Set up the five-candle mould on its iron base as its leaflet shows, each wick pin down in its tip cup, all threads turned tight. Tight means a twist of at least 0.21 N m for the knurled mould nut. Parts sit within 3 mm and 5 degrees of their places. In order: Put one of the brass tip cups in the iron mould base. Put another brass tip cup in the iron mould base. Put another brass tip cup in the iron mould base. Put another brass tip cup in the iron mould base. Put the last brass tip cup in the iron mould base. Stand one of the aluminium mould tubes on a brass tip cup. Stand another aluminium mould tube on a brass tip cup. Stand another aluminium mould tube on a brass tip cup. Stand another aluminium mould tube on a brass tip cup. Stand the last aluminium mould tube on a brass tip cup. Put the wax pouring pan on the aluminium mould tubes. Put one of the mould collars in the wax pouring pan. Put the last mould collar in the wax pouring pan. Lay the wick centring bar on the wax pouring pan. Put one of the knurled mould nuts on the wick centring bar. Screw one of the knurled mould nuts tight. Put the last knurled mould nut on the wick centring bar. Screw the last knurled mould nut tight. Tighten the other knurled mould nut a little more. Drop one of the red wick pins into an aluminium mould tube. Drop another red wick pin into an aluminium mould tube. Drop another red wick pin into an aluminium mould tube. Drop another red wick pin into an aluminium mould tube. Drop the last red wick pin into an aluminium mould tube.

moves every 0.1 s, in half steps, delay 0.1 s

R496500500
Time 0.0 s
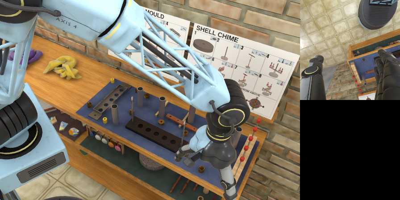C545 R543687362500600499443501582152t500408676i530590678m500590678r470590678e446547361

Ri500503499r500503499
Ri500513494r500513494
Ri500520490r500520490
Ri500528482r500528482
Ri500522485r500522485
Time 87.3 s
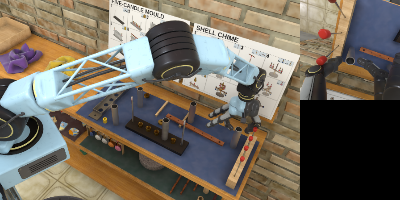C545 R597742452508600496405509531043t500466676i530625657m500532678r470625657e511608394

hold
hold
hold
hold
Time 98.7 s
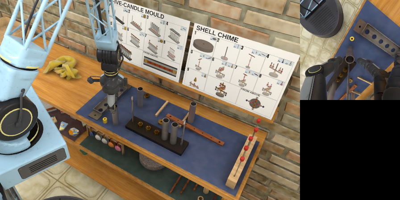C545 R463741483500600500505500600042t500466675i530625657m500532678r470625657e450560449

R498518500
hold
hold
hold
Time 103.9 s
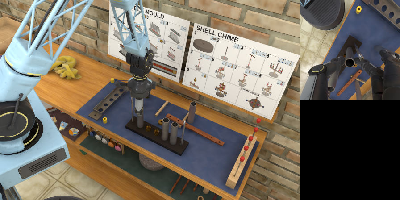C545 R492739477500600501505499600024t500474675i530595677m500522677r470596676e466563436

hold
hold
hold
R498502498t500507498m500490497
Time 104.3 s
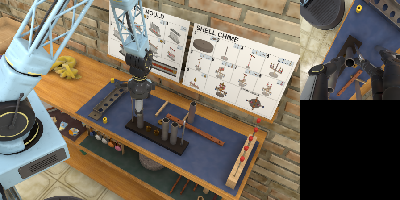C545 R492740477500600501505499600024t500474675i530595677m500522677r470596676e465563437

Rt500501500m500499500
Rt500499500m500501500
R498500500
R498494500t500499500
R498484500t500499500m500501500
R496466498500496500500t500495500m500504500
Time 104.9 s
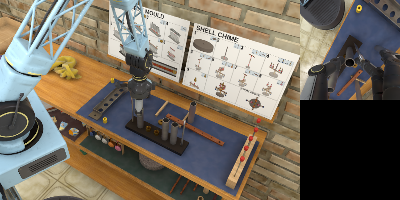C545 R492740477500600501505499600028t500472676i530595677m500524678r470596676e465563437

R496450500500490500500t500492500i500515492m500509500r500514492
R496444506500482500500t500493500i500522487m500507500r500517490
R495448516500472500500t500497500i500522486r500516490
R496466532498466500500i500515489r500516489
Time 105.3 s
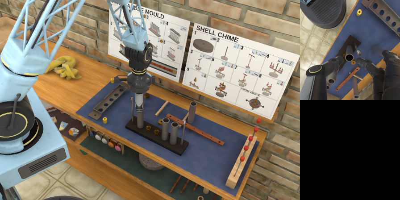C545 R492731477501600501498499600041t500467676i530606671m500530678r470606671e461557430

R496484546498464500500i500510492r500513490
R497500562500462500500i500507494r500510492
R496510570500462500500
R496516576500462500500i500503498r500504496
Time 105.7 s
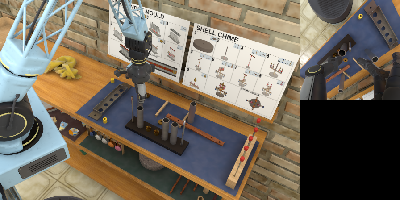C545 R491726486500600500473500596043t500466676i530622659m500532678r470621660e461557430

R498520578500464500500
R498522580500464500500
R496524576500464500500r500505496
R495526566502470500500
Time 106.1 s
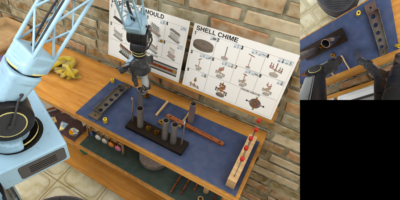C545 R491730502500600499448500585043t500466676i530625657m500532678r470621660e466564438

R497526552502476500500
R500520530502486498500r500501499
R499514512502494498500
R496508502
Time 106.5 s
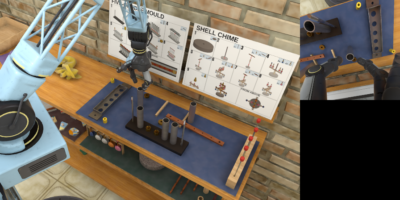C545 R491735514500600499434500575043t500466676i530625657m500532678r470626656e471571445

R498504500
R498502500500500500500
hold
R498500498
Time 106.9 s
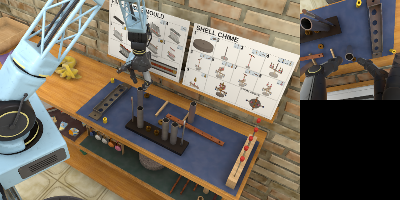C545 R491736514500600500433500574043t500466676i530625657m500532678r470625657e471572445

hold
hold
hold
R498506498
R500512498
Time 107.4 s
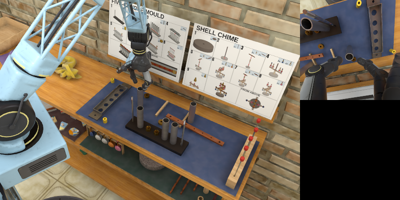C545 R491735514500600500433500574043t500466676i530625657m500532678r470625657e471572445

R500522498
R500528498
R500532498
R500532498
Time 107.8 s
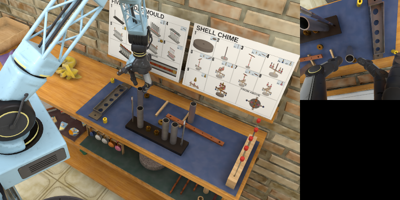C545 R491739514500600500433500574043t500466676i530625657m500532678r470625657e472574447

R498526498
R498518500
R496506500502498500500
R496502498
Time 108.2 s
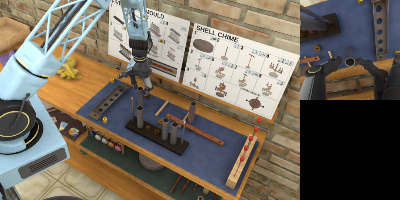C545 R491744514500600500433500574043t500466676i530625657m500532678r470625657e473577450

hold
hold
Rt500501500m500499500
Rt500505500m500495500
Rt500508500m500492500
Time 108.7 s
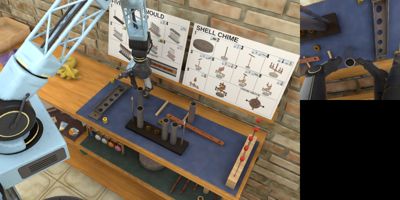C545 R491745514500600501433500574043t500466676i530625657m500532678r470625657e474577449

Rt500511500m500489500
Rt500508500m500493500
Rt500503499i500499501m500494498r500498502
Rt500507497i500496504m500487495r500494505
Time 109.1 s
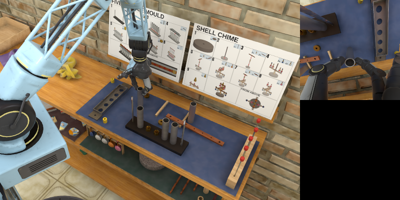C545 R491745514500600501433500574026t500474676i530625657m500524678r470625657e474577449

Rt500511496i500492507m500480492r500493506
Rt500512496i500491507r500493506
R498494500t500513496i500492507m500481493r500492506
R500484498i500492506r500492506
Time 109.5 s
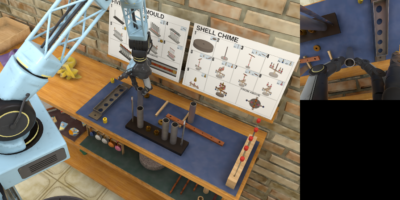C545 R491745514500600501433500574024t500474675i530618663m500522677r470619662e474577449

R501472488500504500500i500492505r500492506
R503466474500508500500i500492505r500492505
R510470451500516500500i500493504r500492505
R519476433500522500500i500492504r500495503
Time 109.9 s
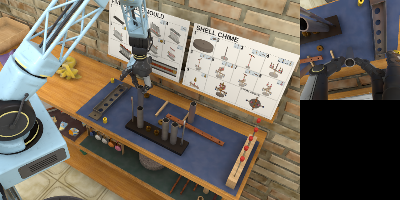C545 R492740512500600501435500576024t500475675i530608670m500522677r470610669e472574446

R528482422500530500500i500493504r500494503
R534486422500536500500i500493504
R536490426498538500500i500494503r500495502
R538490430498536500500i500496502r500495502
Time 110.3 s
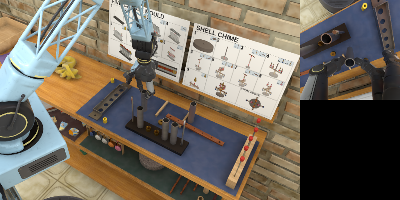C545 R496736499500600501448499586024t500475675i530601674m500522677r470603673e471567437

R535488432498536500500r500495502
R529486432500538498500i500498501r500495502
R513488437500538498500
R497490442498536500500
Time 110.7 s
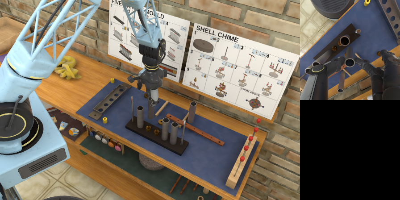C545 R505733483501600500476500597024t500475675i530596676m500522677r470596675e470563430

R485496449498532502500
R478502459500528502500
R481510473500518500500
R483512485498510500500
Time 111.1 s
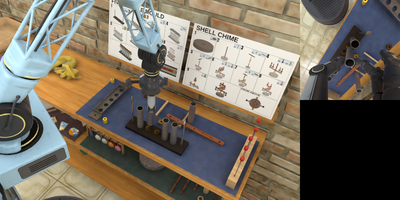C545 R503732473500600500500500600024t500475675i530595676m500522677r470595676e467560426

R492512494
R496508496
R498504498500500500500
hold
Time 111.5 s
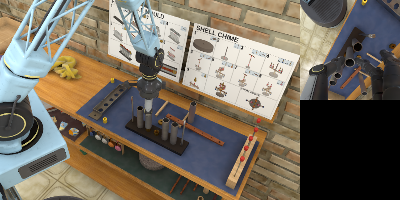C545 R502734471500600500505500600024t500475675i530595676m500522677r470595676e467560427

hold
hold
hold
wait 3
R496502500502500498500
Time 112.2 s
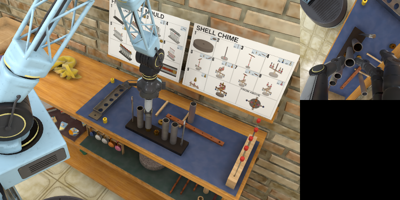C545 R502734471500600500505500600024t500475675i530595676m500522677r470595676e467560428

R496504500
R494508500
R496510500500500498500
R496510500
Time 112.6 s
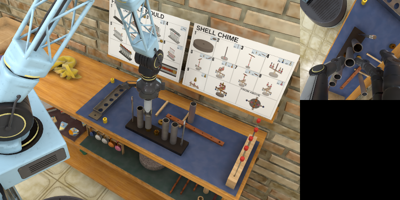C545 R501735471501600501505499600024t500475675i530595676m500522677r470595676e467561428

R498510500
R498512498
R498512498
R498500498
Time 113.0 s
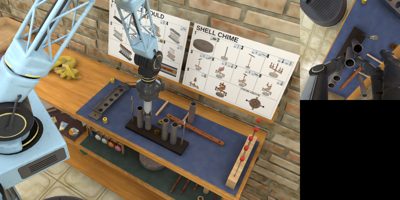C545 R501736471501600501505499600023t500475675i530595676m500522677r470595676e467561430

hold
hold
hold
hold
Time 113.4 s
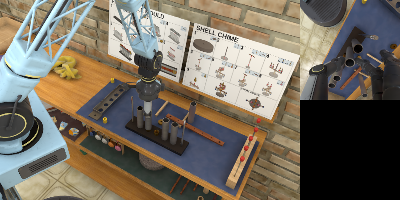C545 R501736471501600500505499600024t500475675i530595676m500522677r470595676e467561430

hold
R498494500
R498488500
R498484498
R498484498
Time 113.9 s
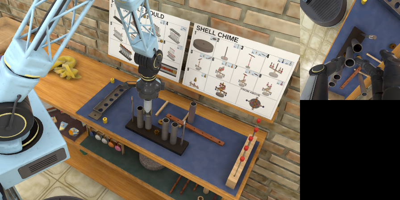C545 R501735471501600500505499600024t500475675i530595676m500522677r470595676e467561429

R498494500
R496502500
R496506500
hold
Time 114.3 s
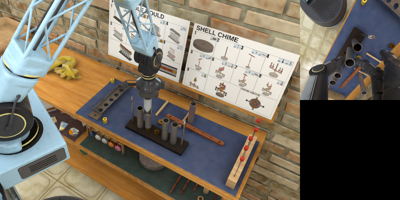C545 R501734471501600500505499600024t500475675i530595676m500522677r470595676e466560428

hold
hold
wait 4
R500502498502500500500
R500506498
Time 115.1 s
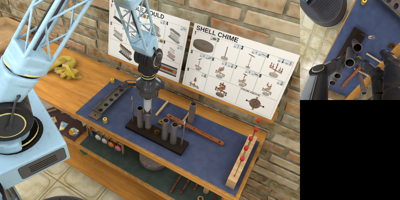C545 R501734471501600500505499600024t500475675i530595676m500522677r470595676e466560428

R498510498
R498510500
R498510500
R498512500
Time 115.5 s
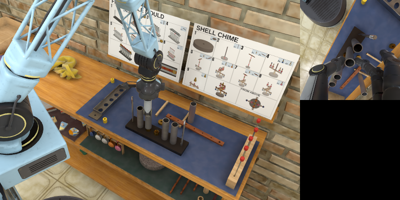C545 R501735471501600501505499600024t500475675i530595676m500522677r470595676e467561428

R498512498
R498512500
R498512498
R498512498
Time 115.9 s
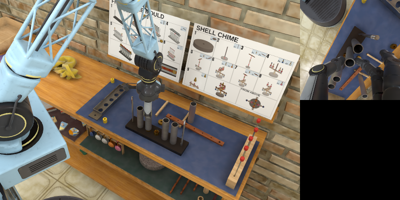C545 R501737471501600501505499600024t500475675i530595676m500522677r470595676e468562430

R498512498
R498510500
hold
R496504500
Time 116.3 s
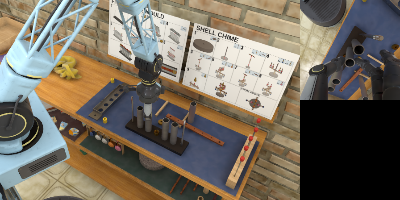C545 R502740471501600501505499600024t500475675i530595676m500522677r470595676e470564431

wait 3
R498502498t500507498m500491497
R498504498t500499500m500499500
Rm500501500
R498500500t500499500
R498492500t500499500m500501500
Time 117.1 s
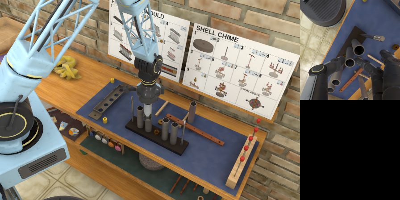C545 R501740471501600501505499600026t500474675i530595676m500523678r470595676e470564431

R500484500t500499500
R506470500500496498500t500495500i500502499m500505500r500502499
R516460499500490498500t500491500i500515491m500507500r500515492
R532462502500482498500t500493500i500521488r500520489
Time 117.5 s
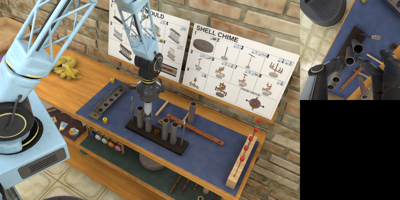C545 R502737471502600501504499600030t500472676i530595676m500525678r470595676e468562430

R544470506500474496500t500496500i500523485r500517490
R553482511500468496500i500516489r500515490
R551492517502464494500i500507494m500501500r500512491
R553500519502462494500i500505496
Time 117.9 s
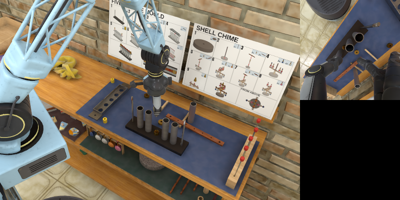C545 R509731472504600502490499599042t500466676i530618663m500531678r470613666e469560424

R551504519502462494500i500504496r500505496
R551506519502464494500
R551504519502464494500i500502498r500501499
R553504519504464494500i500505496
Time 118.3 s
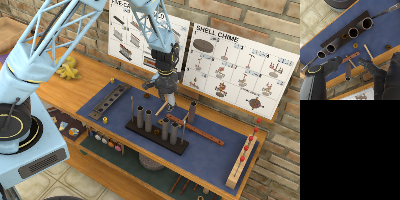C545 R522731477507600504460499592043t500466676i530622660m500532678r470624657e475564421

R555504519504464494500r500501499
R555504517504464494500i500503497r500502498
R555504519504462496500
R555504517504462496500
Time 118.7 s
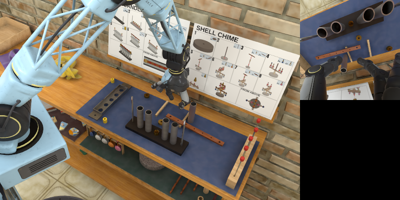C545 R533731481508599507437500578043t500466676i530625656m500532678r470623659e483570416

R555504517506464496500r500503497
R553504519506464494500
R553504519506466496500
R545510516504470496500
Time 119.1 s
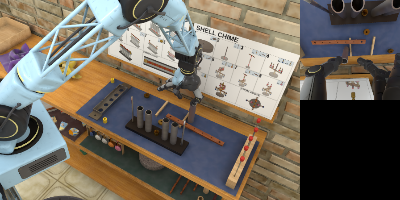C545 R545732486508599512419500558043t500466676i530625656m500532678r470622659e491578410

R535514510504478498500
R518514507504486498500
R508512504
hold
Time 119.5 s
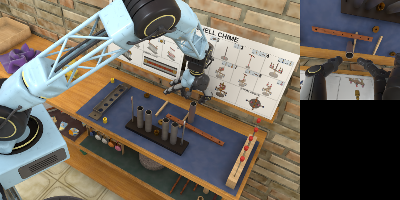C545 R552735489507599516410499544043t500466676i530625656m500532678r470622659e498585405

hold
hold
hold
hold
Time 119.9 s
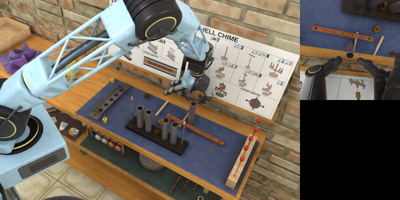C545 R553735489507598516410500543043t500466676i530625656m500532678r470622659e498586405

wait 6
R496504500
R496510500
R496522500498498498500
R498530500
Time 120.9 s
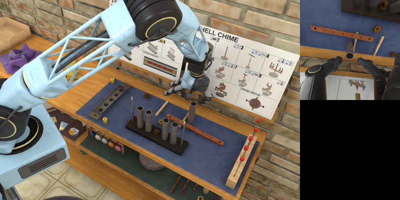C545 R553737489507598516410500543043t500466676i530625656m500532678r470622659e499586406

R498534500
R498532498
R496524498
R496516500
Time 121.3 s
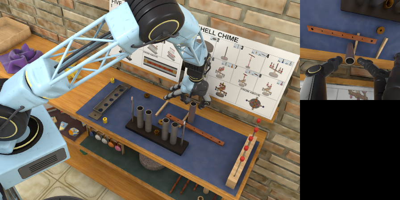C545 R553743489508599515409500543043t500466676i530625656m500532678r470622659e500590408

R498508498
R498504498
hold
hold
Rt500501500m500499500r500502498
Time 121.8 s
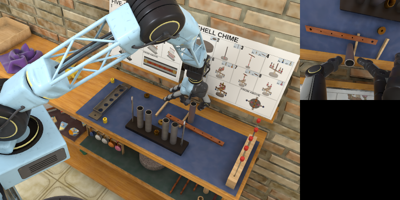C545 R552745489508598515409501543043t500466676i530625656m500532678r470622659e501591409

Rt500505500m500495500
Rt500508500m500492500
Rt500511500m500489500r500503497
Rt500511500m500489500
Rt500503499i500498502m500495499r500503497
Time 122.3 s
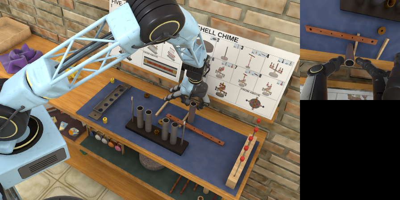C545 R552745489508598515409501543030t500472676i530625656m500525678r470621660e501591409

Rt500506497i500493506m500489495r500499500
Rt500511496m500481492r500496503
Rt500512495i500493506m500481492r500493505
R498492500t500513496i500492506m500481493r500495504
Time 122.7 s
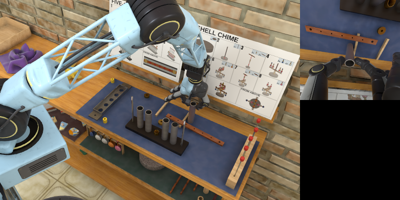C545 R552745489508598515409501543024t500474675i530620661m500522677r470617664e501591409

R498484498i500492506r500497502
R490470495500504500500i500492506r500499501
R479462489500508500500i500492505
R465458482500516500500i500492505r500497502
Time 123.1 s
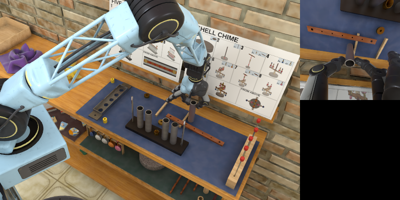C545 R552742488508599515410500543024t500475675i530612667m500522677r470609669e500588408

R453464476500524500500i500493504r500498501
R447474477500532500500i500493504
R445482481500534500500r500499500
R447488483500536500500i500495502r500497502
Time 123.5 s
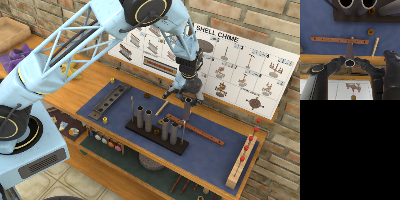C545 R544734484511598514418500557024t500475675i530603673m500522677r470607671e491577410

R449490485500536502500r500495503
R449492485498536502500i500497501r500495503
R449494485498536500500i500496502r500498501
R449494487498536500500
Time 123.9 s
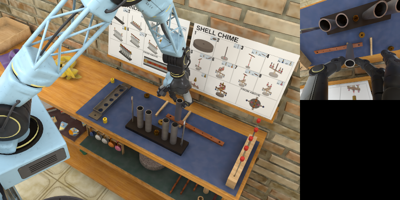C545 R534732480513598512436500577024t500475675i530598675m500522677r470603673e481568417

R449492485498536500500r500499500
R451490484500536500500
R451492484500536500500r500498501
R455492484498536500500r500496502
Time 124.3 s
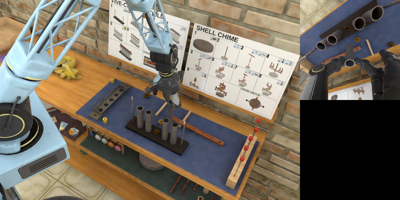C545 R524730477516598508458500591024t500475675i530594677m500522677r470601674e470562426

R457494478498536500500
R459496472498536500500
R462502466498536500500
R468510464498532500500
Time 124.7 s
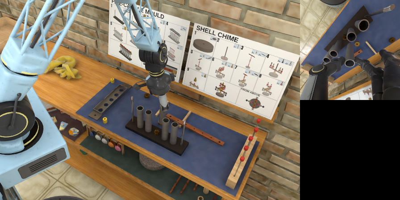C545 R516729473518598503483500599024t500475675i530594677m500522677r470598675e460558432

R472520463498526500500
R479524473498518500500
R485524483500510500500
R494516492500504500500
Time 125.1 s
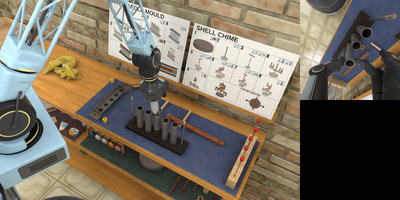C545 R510732466518598499503500600024t500475675i530594677m500522677r470597676e457557437

R498508496
hold
hold
hold
